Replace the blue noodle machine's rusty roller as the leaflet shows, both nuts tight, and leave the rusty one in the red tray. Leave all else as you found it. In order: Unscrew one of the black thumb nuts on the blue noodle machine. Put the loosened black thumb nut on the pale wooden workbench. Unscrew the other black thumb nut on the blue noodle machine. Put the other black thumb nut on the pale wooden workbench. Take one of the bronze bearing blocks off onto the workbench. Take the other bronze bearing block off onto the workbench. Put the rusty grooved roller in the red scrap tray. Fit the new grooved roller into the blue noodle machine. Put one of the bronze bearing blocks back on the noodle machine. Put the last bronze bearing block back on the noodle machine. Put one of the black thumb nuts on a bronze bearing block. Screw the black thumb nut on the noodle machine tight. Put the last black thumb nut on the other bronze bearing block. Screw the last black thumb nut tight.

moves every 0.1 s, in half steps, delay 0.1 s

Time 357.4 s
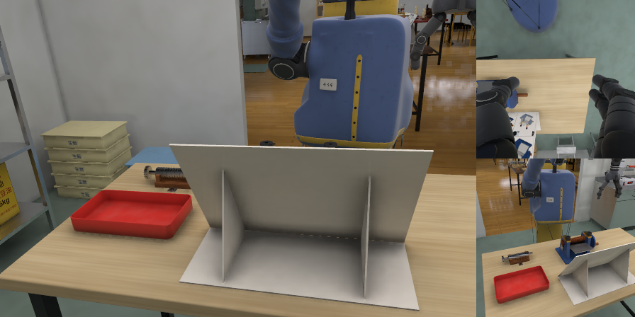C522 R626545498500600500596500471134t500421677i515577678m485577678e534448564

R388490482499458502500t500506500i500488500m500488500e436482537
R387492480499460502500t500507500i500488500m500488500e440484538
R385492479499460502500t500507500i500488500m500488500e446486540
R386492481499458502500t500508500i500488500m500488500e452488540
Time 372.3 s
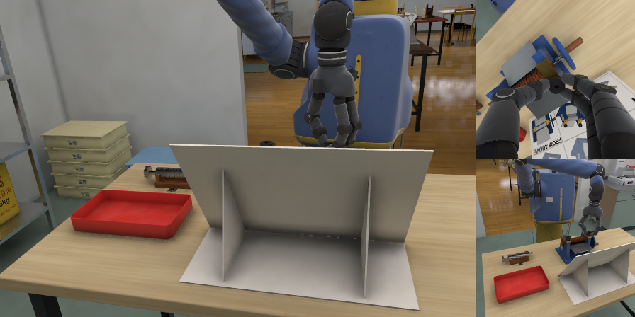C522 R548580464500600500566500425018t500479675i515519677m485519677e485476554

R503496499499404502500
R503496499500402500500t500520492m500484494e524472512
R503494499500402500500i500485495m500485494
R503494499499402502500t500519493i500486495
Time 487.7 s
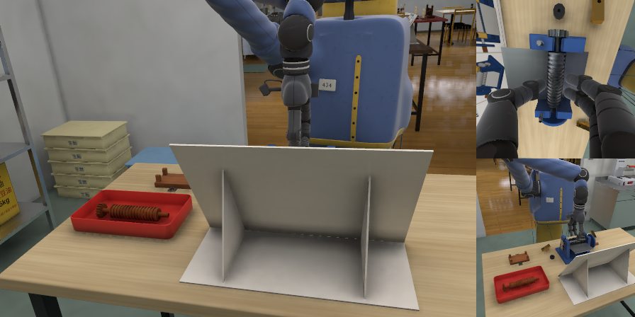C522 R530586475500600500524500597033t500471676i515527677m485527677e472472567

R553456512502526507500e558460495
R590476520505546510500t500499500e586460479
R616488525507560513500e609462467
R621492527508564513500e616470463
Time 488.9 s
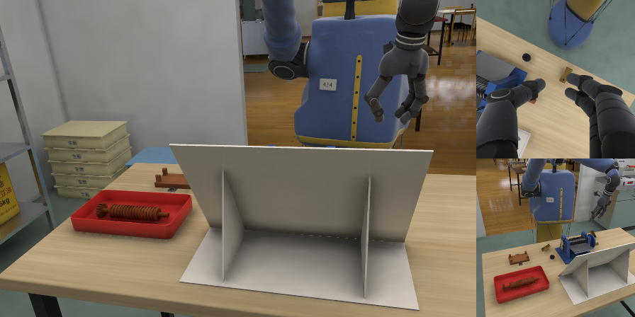C522 R594575490497596529600501508037t500470676i515529678m485529678e525462550

R512606502518538495500e449600430
R502596501512524495500
R499576502506514495500
R501554503
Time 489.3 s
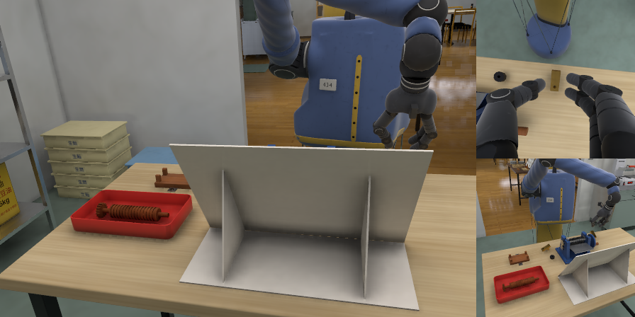C522 R600594491507591540598501480037t500470676i515529678m485529678e517481536

R499530502
hold
R500500500
hold
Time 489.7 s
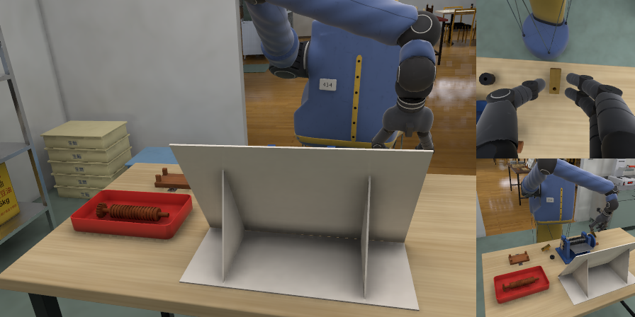C522 R600604491510590542597500476037t500470676i515529678m485529678e514488533

hold
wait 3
R501500503
hold
hold
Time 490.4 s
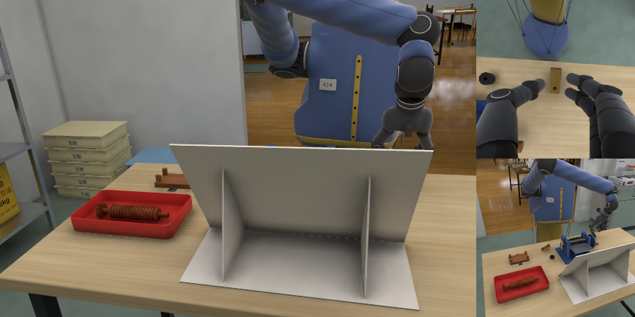C522 R600604491511590541597499477037t500470676i515529678m485529678e513488533

hold
R502510507501500503500
R505524512
R506532514
R503532516
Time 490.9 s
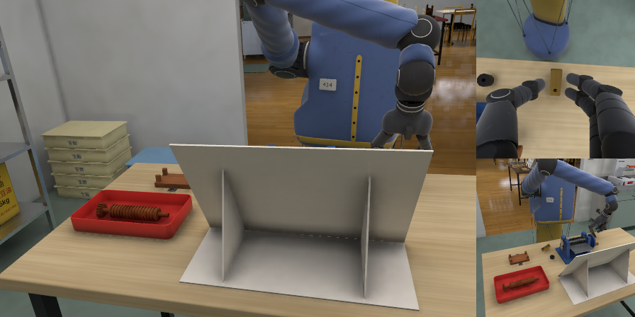C522 R600607493510590542597501477037t500470676i515529678m485529678e513490532

R503528516
R504522514
R504512508
hold
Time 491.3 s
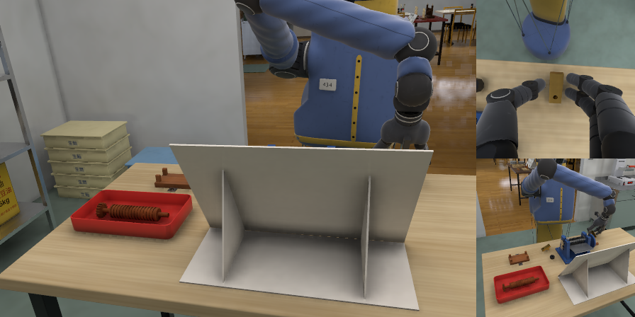C522 R600614495510590542597501477037t500470676i515529678m485529678e511495530

hold
R501498503
Rt500504500i500495500m500496500
Rt500510500m500495500
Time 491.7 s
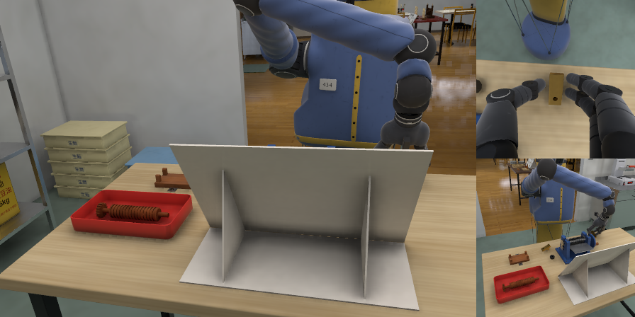C522 R600614496510590542597501477037t500470676i515529678m485529678e511495529

Rt500504500i500494500m500495500
Rt500505500i500494500m500495500
Rt500503500i500495500m500495500
Rt500504499i500496499m500497499
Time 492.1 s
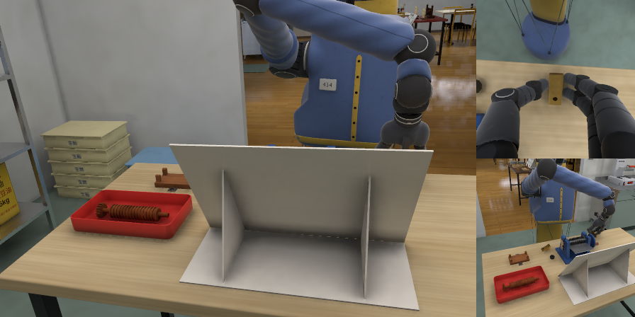C522 R600614496510590542597500477024t500477677i515523679m485523678e511495529

Rt500513495i500489496m500490496
Rt500522490i500482493m500483493
R502496501i500483493
R502478501t500522491i500482493m500482494e504484508
R501458503498500499500t500523490i500480492m500481493e501470517
R503434503492500500500t500524489
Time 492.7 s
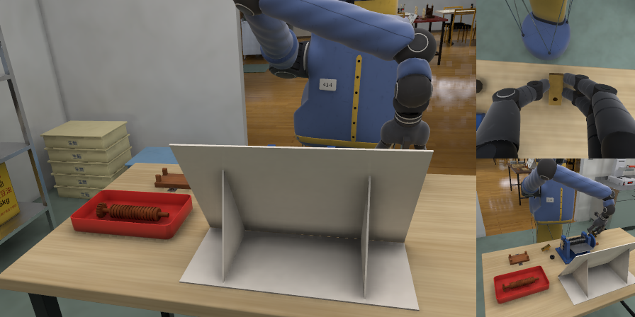C522 R600613496510590542597500476020t500479676i515521678m485522678e511494530

R503414503487500502500
R501396504484500505500
R497384501482500505500e503416558
R481384494480500504500
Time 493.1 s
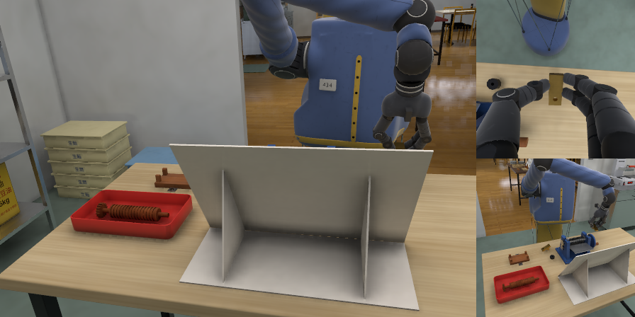C522 R601598496509593535597500476020t500479676i515521678m485522678e510481538

R457396483479500506500
R428426467481500507500
R409456455482500505500e468462549
R399480448484500503500e461478538
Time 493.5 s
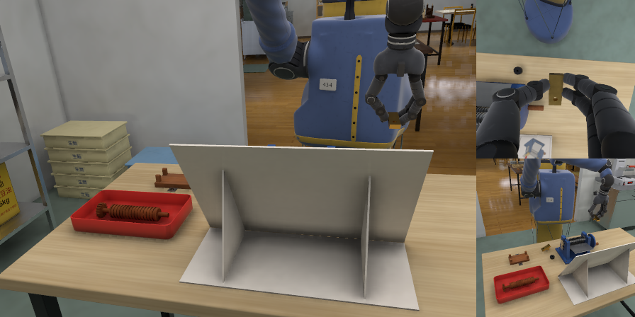C522 R591574491505598518597500476020t500479676i515521678m485522678e506465552

R395492448486500504500
R398496450486500504500
R402496451486500504500
R412496458488500505500e472498516
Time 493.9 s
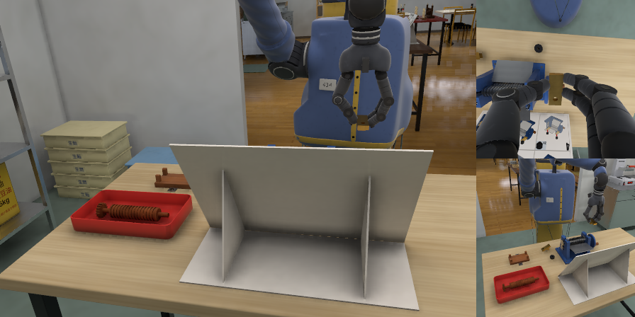C522 R570572481503600509597499476020t500479676i515521678m485522678e496462560

R429500465490500505500e481498513
R455506476492500504500
R477514487
R491510495
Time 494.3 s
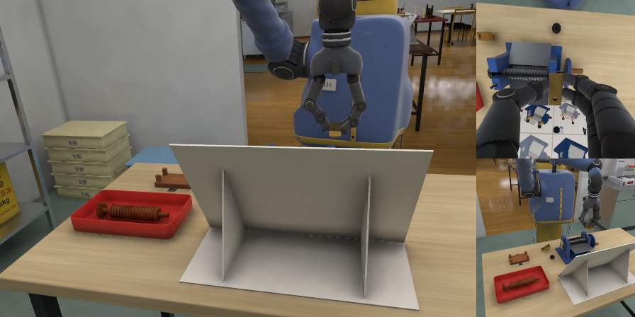C522 R552572472501600501597499476020t500479676i515521678m485522678e490462563

R500502500497500501500
R504496501
hold
R502496501
